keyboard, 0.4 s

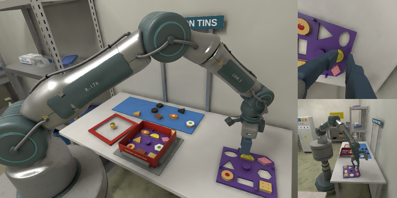R 327 554 553, 6 99 12, 45 -13 88, 27. Base. Camera 611, -5 48 88, 99 11 0

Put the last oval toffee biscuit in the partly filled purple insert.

> a54 r2 w69 k1 e2 z8
